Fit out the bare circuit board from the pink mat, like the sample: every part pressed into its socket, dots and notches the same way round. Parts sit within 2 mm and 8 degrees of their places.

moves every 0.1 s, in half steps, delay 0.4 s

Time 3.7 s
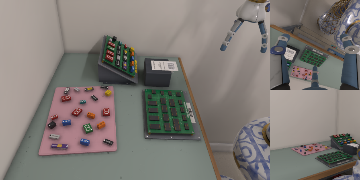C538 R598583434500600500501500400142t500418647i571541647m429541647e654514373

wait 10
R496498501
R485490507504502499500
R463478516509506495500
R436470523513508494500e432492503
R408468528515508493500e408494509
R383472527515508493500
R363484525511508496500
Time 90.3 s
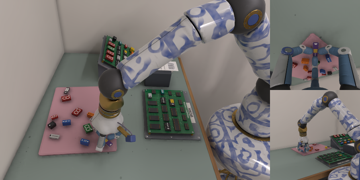C538 R484641362487599511406491467019t500485633i515510632m483510633e561536373

hold
Rt500502499i499498499
Rt500499500i499500500
Ri501500500m499501500
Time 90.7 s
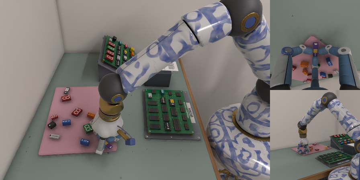C538 R484644361487599511406491467020t500484633i514510632m483510633e560538372

Rt500498500i502501500m498501500
Rt500497500i503502500m497502500
Rt500497500i502501500
Rt500496500i501500500m499500500
Ri501499500m502499500
Rt500499499m502499500
hold
R500496500
R500492500
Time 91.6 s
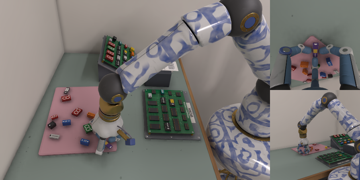C538 R484644361487599511406491467026t500480633i517511632m480511633e560538372

R501480502
R501466502
R502466499
R500480500
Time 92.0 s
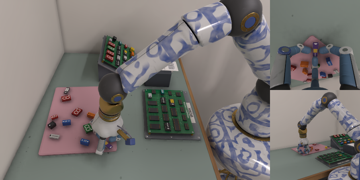C538 R484643361487599511406491467025t500479632i518511632m482510633e560538372

R500496500
R500500500
hold
hold
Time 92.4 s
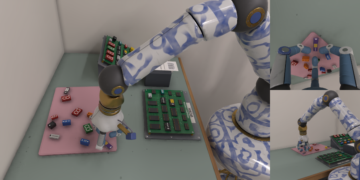C538 R484637362487599511406491467025t500479632i518511632m482510633e562535373

R493498504493502492500
R488496508486504483500
R486500509484504482500
R489502506487502485500
R493500504493502492500
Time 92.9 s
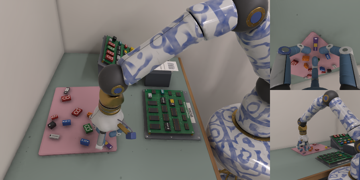C538 R484637362487599511406491467025t500479632i518511632m482510633e562535373

hold
hold
hold
R500510500
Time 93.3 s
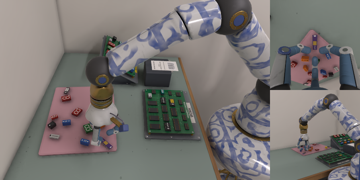C538 R482637363498600501405499470025t500479632i518511632m482510633e556540378

R502520499
R502526499499500498500
R501524502
R500520500
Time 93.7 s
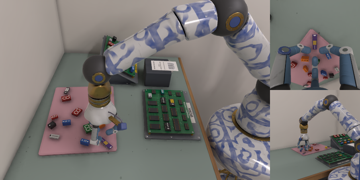C538 R482637363500600500405500470025t500479632i518511632m482510633e555541378

R500514500
R500508500
hold
hold
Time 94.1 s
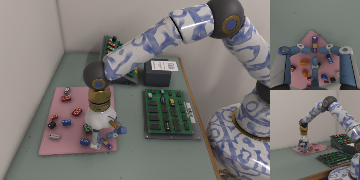C538 R482642363501600500405501470025t500479632i518511632m482510633e554543378

hold
Rt500502502i499499501
Ri497498499
Rt500503499i497498498
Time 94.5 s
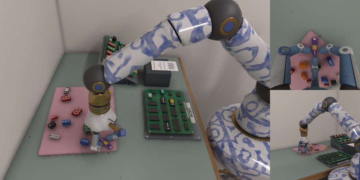C538 R482644363500600500405500470025t500479632i518511632m482510633e553543378

Rt500504498i497498498
Rt500504498i497498498
Rt500504499i497498498
hold
Rt500504498
Rt500504498i498497498
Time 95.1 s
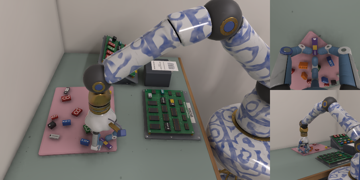C538 R482644363500600500405500470021t500483633i515509631m482510633e553543378

hold
hold
R500496500
R500488500
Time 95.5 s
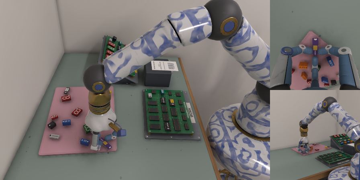C538 R482644363500600500405500470020t500484633i514510631m482510633e553543378

R502468499
R503454501
R500466500
R500488500
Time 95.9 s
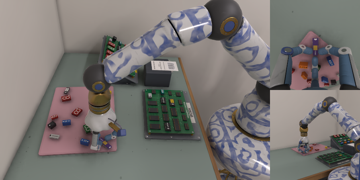C538 R482644363500600500405500470020t500484633i515510631m482510633e553543378

hold
hold
R510478505500506500500
R525458511500516500500
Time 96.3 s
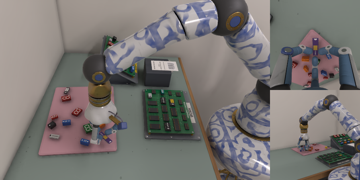C538 R482637363500600500405500470020t500485633i515510631m482510633e555541379

R555452520500524500500
R583458528500530500500
R607466537501536497500
R619476543501540497500
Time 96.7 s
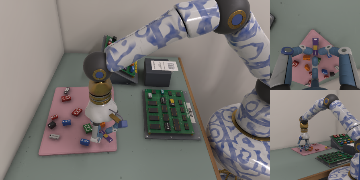C538 R483634364500600500404500473020t500485633i515510631m482510633e557539379

R624488544501540497500
R624496544499540496500
R624508544499542496500
R619516543501540496500
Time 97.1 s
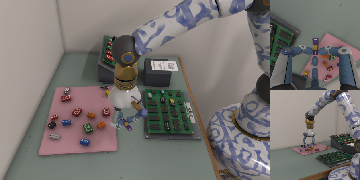C538 R502625370500600500400500497020t500485633i515510631m482510633e572527381

R607526537501536496500
R588534531501530497500
R559538521501524497500
R533536512499518498500
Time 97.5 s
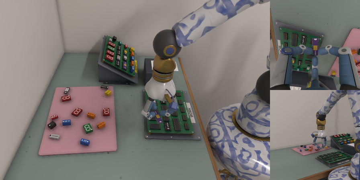C538 R528625380500600499404501527020t500485633i515510631m482510633e593517385

R514524506
hold
hold
hold
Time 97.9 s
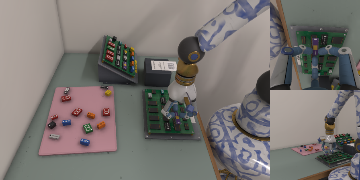C538 R544632385501600499411502546020t500485633i515510631m482510633e604514387

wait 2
R499508503499500498500
R497514503
R499518503499500498500
R501516502
